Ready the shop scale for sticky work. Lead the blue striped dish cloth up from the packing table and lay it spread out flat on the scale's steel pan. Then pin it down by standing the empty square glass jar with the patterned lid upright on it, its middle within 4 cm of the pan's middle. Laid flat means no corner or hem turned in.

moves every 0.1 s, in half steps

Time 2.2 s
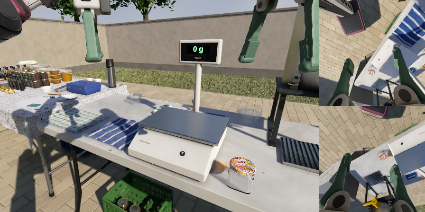C519 R542509320500600500475500597100e509467272 L461508356500600500475500597100e414461392

hold
L502500501500498500500
L510500503496490498500
L525500508491474496500
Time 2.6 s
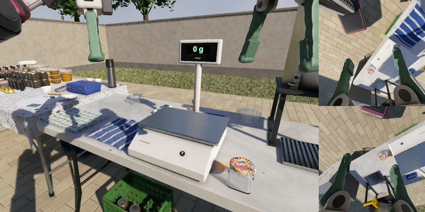C519 R542509320500600500475500597100e508466272 L462508356500600499471501596100e414461392

R500500500 L541500517486456493500
L553502528481440493500
L562508541476424495500
L569514555473410496500
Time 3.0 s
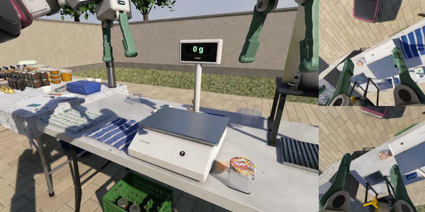C519 R542509320500600500475500597100e509466272 L473509362508599486433516573100e416468394

L568522571471398500500
L562536588469388505500
L551552602466382510500
L534566614466380515500
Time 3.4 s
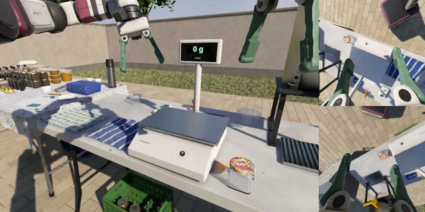C519 R542509320500600500475500597100e509466272 L486516381521594474402520494100e417480397

L513578617467382518500
L493586612471386519500
L475588603474392523500
L461586590478404523500
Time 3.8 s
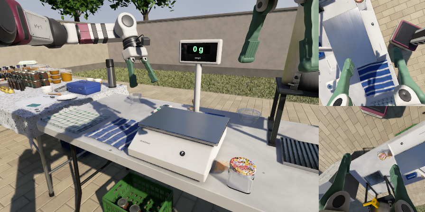C519 R542509320500600500474500597100e509466272 L484537408530592474449492414100e414491397

L455580576482420523500
L456566559487436518500
L464548538491454514500
L479526521497472507500
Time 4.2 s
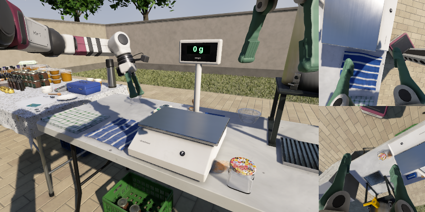C519 R542509320500600500474500597100e509466272 L475550419530593477491479403100e412498396

L492510507
L498502499501498503500
hold
hold
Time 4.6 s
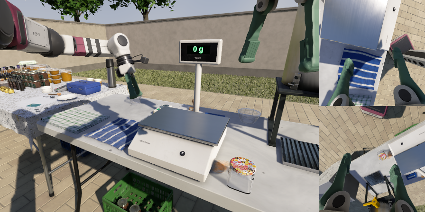C519 R542509320500600500475500597100e509466272 L475551420529593478494479402100e411498395

L495508497501500498500
L486522491503498499492
L475542483506494501500
L465558476510492503486
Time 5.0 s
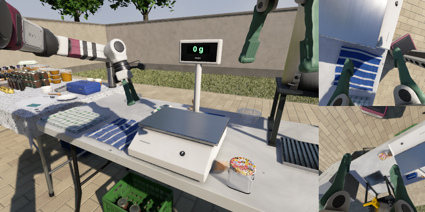C519 R542509320500600500475500597100e509466272 L471558417530594482497482402100e407497394

L459570474510490503500
L458572473511490501480
L457570475511490501500
L462564477508490502490
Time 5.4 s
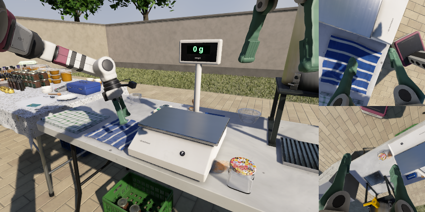C519 R542509320500600500474500597100e509466272 L462572412530595491504490401081e397498391

L473548483506492501500
L484530488504496500500
L492512494
hold
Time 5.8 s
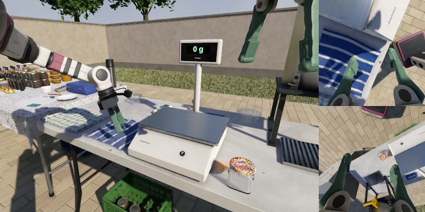C519 R542509320500600500474500597100e509466272 L458580409530595496508493401078e393501389

L500500500
hold
L500502500502500501460
L498510499502496501460
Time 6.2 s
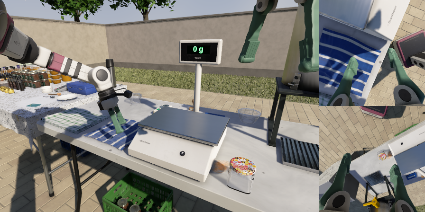C519 R542509320500600500475500597100e509466272 L458580409529596496508494401078e393502389

L497522496503494499460
L497530496504492497500
L496532498505492498460
L496534498505490498460
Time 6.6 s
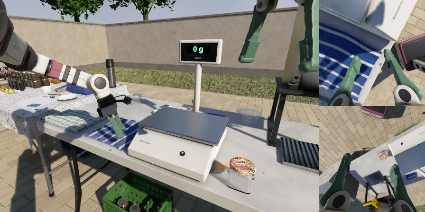C519 R542509320500600500475500597100e509466272 L458586409531595500513496401061e392507387

L497534496505490498465
L497532496505492498500
L498532499504494497500
L498532499503494499500
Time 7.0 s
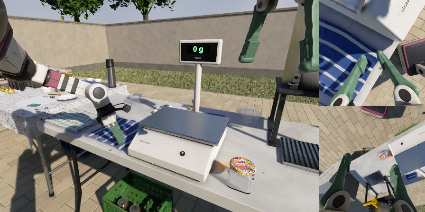C519 R542509320500600500475500597100e509466272 L457595408532594506520499402026e391514384

L498530499
L498526499
L499522497
L498514499
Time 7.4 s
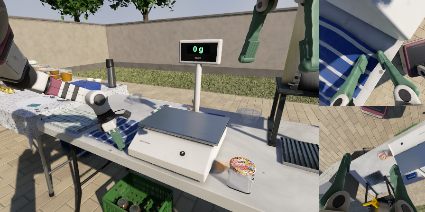C519 R542509320500600500475500597100e509466272 L457600408532595506521499402026e392520381

L500504500
hold
L500500500501500498490
L500500500501500498490
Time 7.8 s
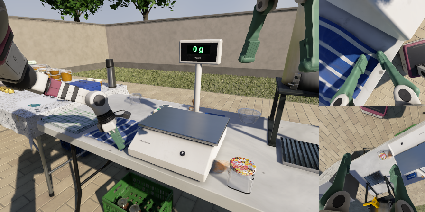C519 R542509320500600500475500597100e509466272 L457600408532594507521500402026e392520381

L500500500500500500490
hold
hold
L500500500500500500490
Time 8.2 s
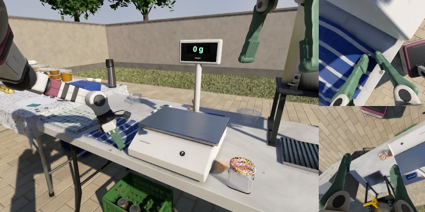C519 R542509320500600500475500597100e509466272 L457601408532594507521500402015e392520381

L500500500500500500484
hold
hold
hold
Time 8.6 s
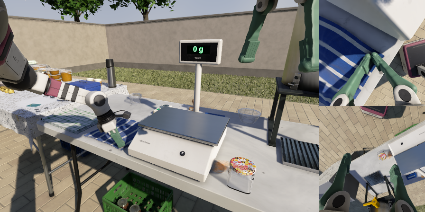C519 R542509320500600500475500597100e509466272 L457601408532594507521500402000e392520381

hold
hold
L500496500500500500526
L500492500
L500492500
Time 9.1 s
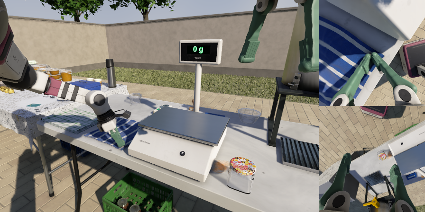C519 R542509320500600500475500597100e509466272 L457600408532594507521500402000e392520381

L501494498
hold
L498502499
L498506499
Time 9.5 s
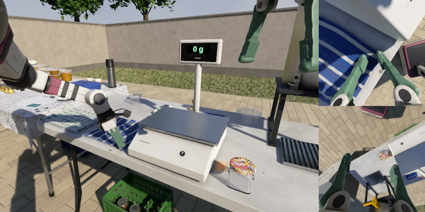C519 R542509320500600500475500597100e509466272 L457599408532594507521500402026e392519381

L500510500
L500510500
L500508500
L500508500
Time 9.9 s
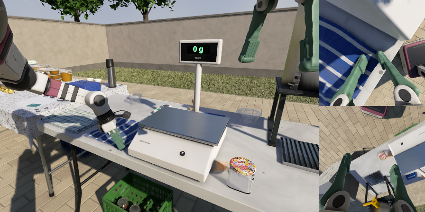C519 R542509320500600500475500597100e509466272 L457600408533594507521500402026e392521381

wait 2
L500508500500500500490
L500508500500500500490
L500508500499500502490
L499508502499500502490
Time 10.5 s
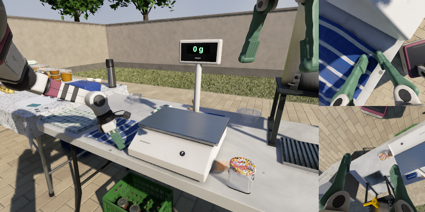C519 R542509320500600500475500597100e509466272 L457601408532594507521500402017e392521381

L499506502500500500491
L499506502500500500492
L499506502500500500492
L499506502500500500494
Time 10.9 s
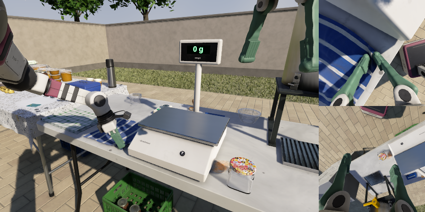C519 R542509320500600500475500597100e509466272 L457601408532594507521500402009e392521381

hold
L500504500500500500495
hold
hold
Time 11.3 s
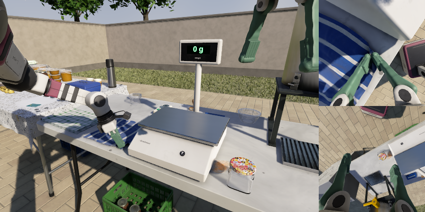C519 R542509320500600500475500597100e509466272 L457601408533594507521500402002e392521380

hold
hold
hold
hold
L506488505499496502500
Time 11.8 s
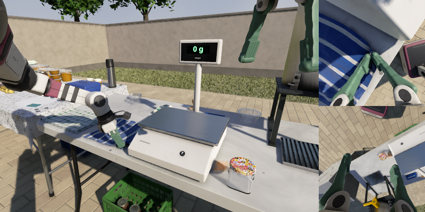C519 R542509320500600500474500597100e509466272 L457601408532594507522500402002e392521380

L512472512497490501500
L520454518496486500500
L525440521493484501500
L526434524493484501500
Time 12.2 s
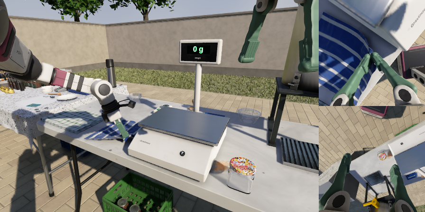C519 R542509320500600500474500597100e509466272 L461590413531595506532496405002e395514385

L526434524493482501500
L526434524493482501500
L527436522494482499500
L532446513494478499500
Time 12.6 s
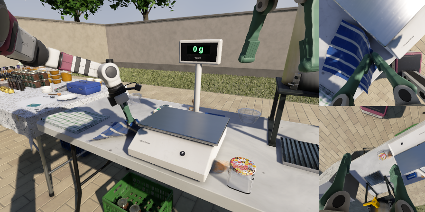C519 R542509320500600500475500597100e509466272 L468575418530595506545491411002e399504391

L535460501496474500500
L540480486496470500500
L543496474496466498500
L549502472498468499500
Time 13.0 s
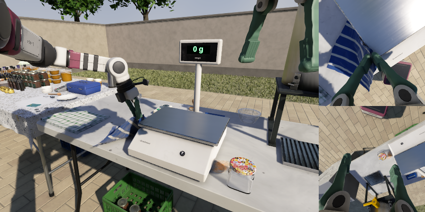C519 R542509320500600500475500597100e509466272 L477572414528595510565489425002e405505392

L554502475500474500500
L561502480500480500500
L563502484500484500500
L564500486502488501500
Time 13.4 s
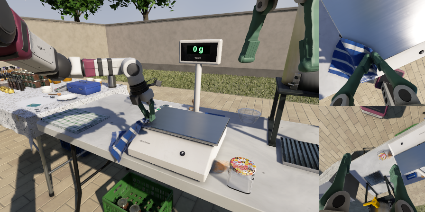C519 R542509320500600500475500597100e509466272 L490572410526595514575489435002e416516391

L563500488503490499500
L563500488501490498500
L564498486502490496500
L566498487504492497500
